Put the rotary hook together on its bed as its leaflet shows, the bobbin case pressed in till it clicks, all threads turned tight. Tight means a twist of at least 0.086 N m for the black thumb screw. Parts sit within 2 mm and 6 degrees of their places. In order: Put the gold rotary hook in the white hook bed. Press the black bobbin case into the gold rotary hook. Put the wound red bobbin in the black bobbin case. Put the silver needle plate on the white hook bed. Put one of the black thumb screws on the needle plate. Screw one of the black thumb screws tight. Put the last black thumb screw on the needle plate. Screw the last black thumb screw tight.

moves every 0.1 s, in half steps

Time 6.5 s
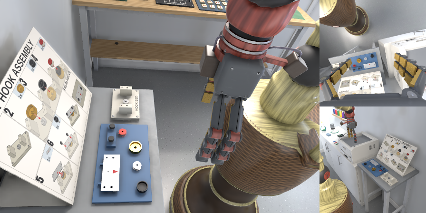C545 R537589325500600500492500400132e613487388

R504496502500500500460
R496492509500504500460
R485482522500510500460
R469480541500518500500
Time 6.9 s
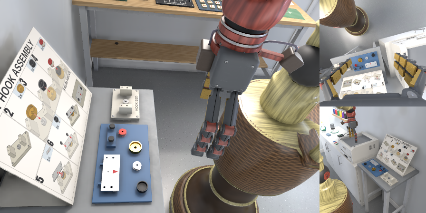C545 R534587327500600500487500401130e613487389

R453484558500526500500
R440490572500534500460
R432494582501542502460
R429500588501544502460
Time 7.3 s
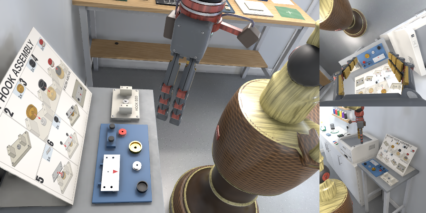C545 R521586342501600500462500408098e610487390

R429506588501544502460
R434522581501542502460
R444544567503540501468
R463570547503540501500
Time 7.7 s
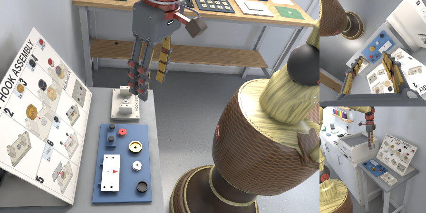C545 R508592357501600499436500423061e602489391

R481592527503542501500
R495608512502544503500
R502614503502544503500
R505614501501544502500
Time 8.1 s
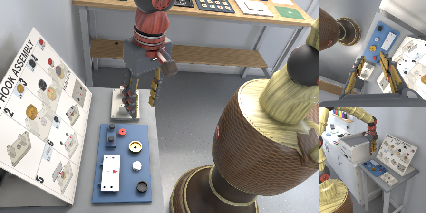C545 R506615359501600500415501447052e593493389

R503614501501544502500
R503610501499542503500
R504602500499540503500
R505590501498534501500
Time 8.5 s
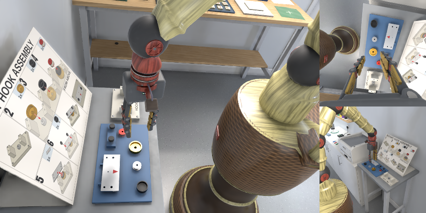C545 R506637359501600500404501474052e583499385

R505576501498530501500
R503560501499524503500
R504546500501518502500
R504526500501510502500
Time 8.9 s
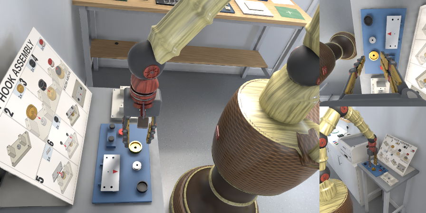C545 R506650359500600501401501489052e575504382

hold
R501498502498502501500
hold
hold
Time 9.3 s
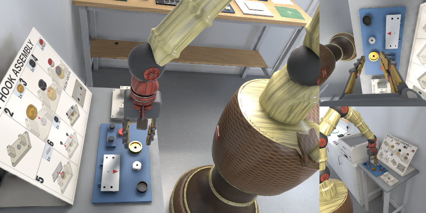C545 R506650359500600500400500491052e575505382

hold
hold
R504496502
R506494503
hold
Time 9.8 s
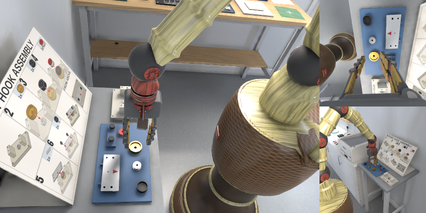C545 R506650359500600500400500491052e575505382

hold
hold
hold
R497506506
R493518511
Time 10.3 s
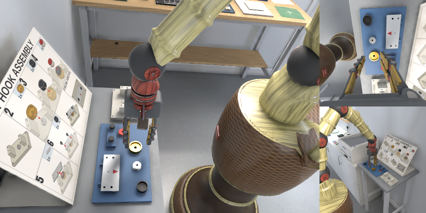C545 R506650359500600500400500491052e575505382

R494530513
R497534506
R501530502
R503520501
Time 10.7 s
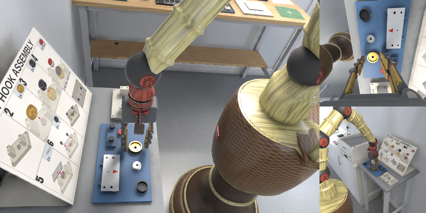C545 R505658361501600500400501491052e570509382

R502508503
hold
R504498502
R503498501500500500484
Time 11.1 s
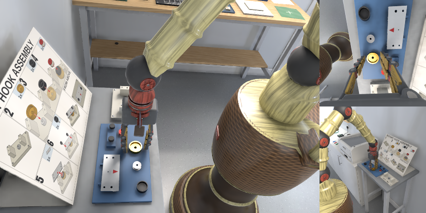C545 R505659361500600500400500491052e569509381

hold
hold
hold
hold
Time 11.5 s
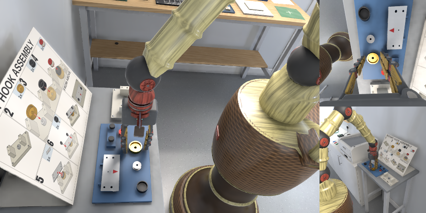C545 R505659361500600500400500491051e569510381

hold
hold
hold
hold
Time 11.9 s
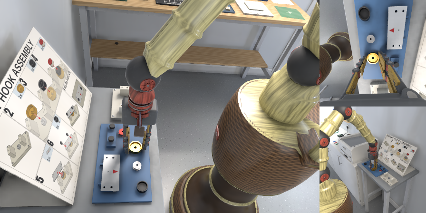C545 R505659361500600500400500491040e569510381

hold
R502478503
R500460504
R499440514
R496432528
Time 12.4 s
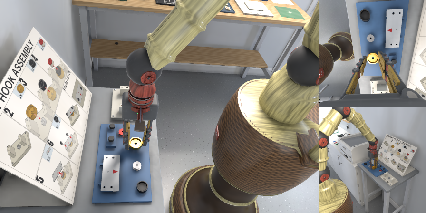C545 R505653362500600500400500491040e573506383

R488436551
R482450573
R479470591
R475484600
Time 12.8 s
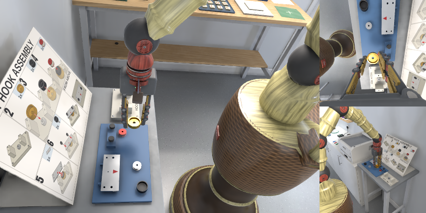C545 R501643375500600499400500491040e576502390

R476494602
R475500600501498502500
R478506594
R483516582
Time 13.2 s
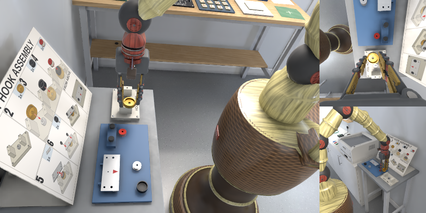C545 R496643396500600499401500490040e573503399

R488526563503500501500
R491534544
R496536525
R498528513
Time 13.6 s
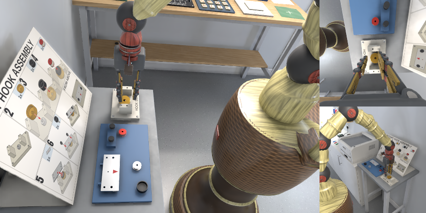C545 R493650405500600499400500490036e568507403

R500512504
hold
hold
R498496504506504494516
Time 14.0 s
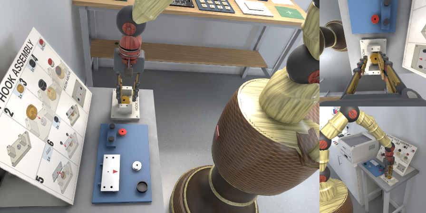C545 R493652406500600500401500490036e567508403

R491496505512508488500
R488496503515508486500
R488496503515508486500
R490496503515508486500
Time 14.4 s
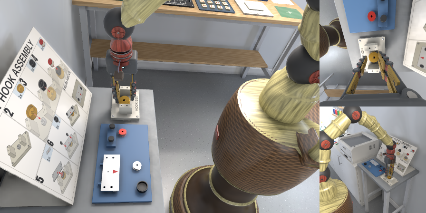C545 R491652406509599509401509496041e562511400

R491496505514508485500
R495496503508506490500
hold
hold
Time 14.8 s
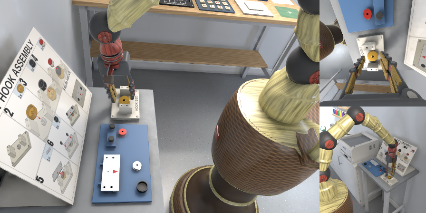C545 R489652407517598515401517501052e557515398

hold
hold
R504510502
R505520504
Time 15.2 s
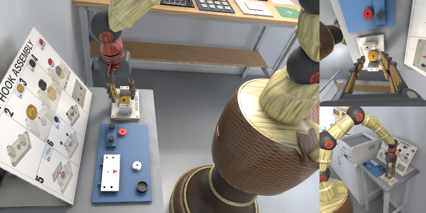C545 R489652407516598515401516501052e557515398

R506524506
R506518506
R505510504
hold
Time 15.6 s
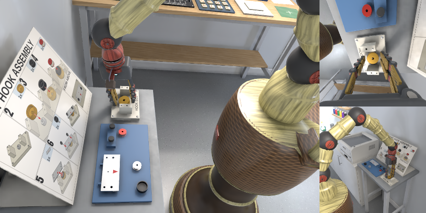C545 R490657407516598515401516501052e555517399

hold
R503496501500500500483
hold
hold
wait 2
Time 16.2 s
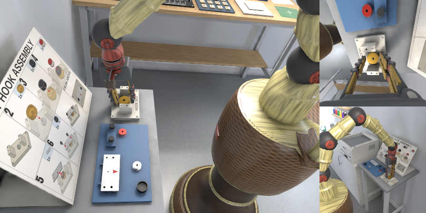C545 R490657407516598515401516501043e555517399

hold
hold
hold
R501496502500500500494
hold
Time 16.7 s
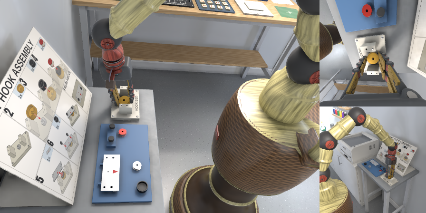C545 R490657407516598515401516501039e555517399

hold
hold
hold
hold
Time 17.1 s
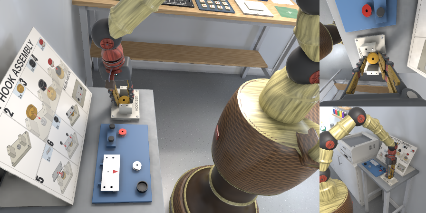C545 R490657407516598515401517501039e555517399

hold
R504488502
R504478502499500503500
R504466502493500508500
R505458504486498515500
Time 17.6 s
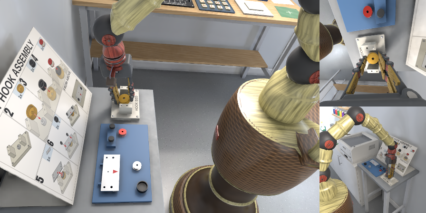C545 R490654407514598513401514501039e558514399

R506452506480498521500
R506452506478496522500
R505462504483482515500
R502470503493466504500
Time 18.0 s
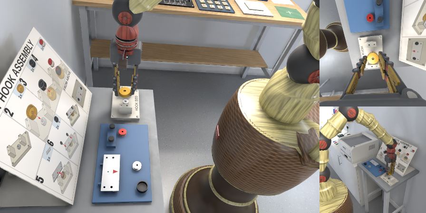C545 R491645408500600500400500494039e569506404

R501476502500446500500
R500476500500432500500
R503482501500424500500
R505490501500420500500
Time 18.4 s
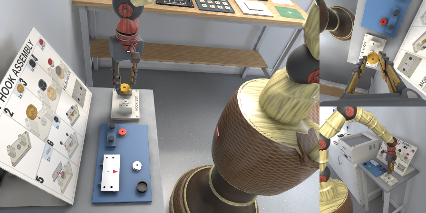C545 R490641408500600500413500451039e571504404

R504496500500418500500
R503498498500416500500
R505496497500416500500
R507496496500416500500
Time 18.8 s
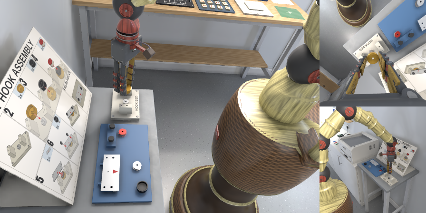C545 R491641407500600500456500410039e571504403

R509496495500418500500
R508498493500418500500
R508498493498416501500
R507496492498416501500
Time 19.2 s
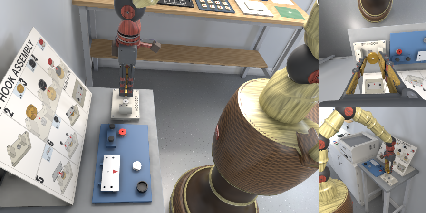C545 R492641406500600500514500401039e572504403

R507496492500416500500
R508496490502418499500
R508496490504418495500
R507496489509416492500
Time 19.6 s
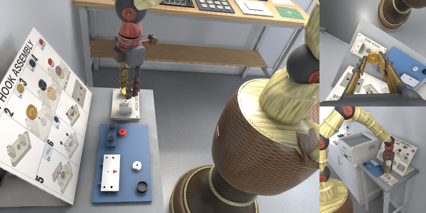C545 R493641403501600501567500426039e573504401

R506496487520416486500
R509498483529418483500
R509498481540422486500
R510500482550424490500
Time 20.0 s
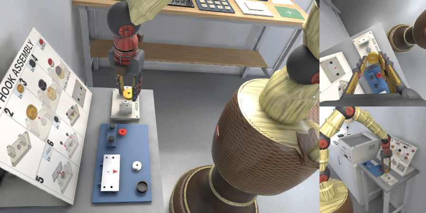C545 R494641400506597523597500476039e570505393

R513500483558432496500
R514502485564440502500
R514502485565448508500
R513504486566456515500
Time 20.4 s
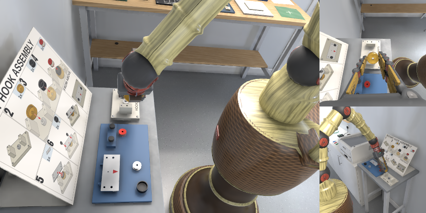C545 R497642397488578561598499521039e571509379

R513508490565466520500
R509512492562472524500
R508512493558480524500
R507510496552488525500
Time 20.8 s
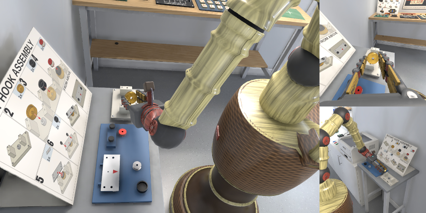C545 R498645394464543583591499541039e566523363

R506508499543494521500
R504506500531498517500
R504502502518500510500
hold
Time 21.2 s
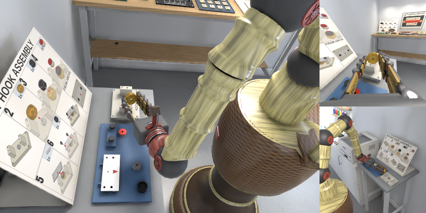C545 R498646393458518589590500543039e561537354

hold
hold
hold
hold
hold
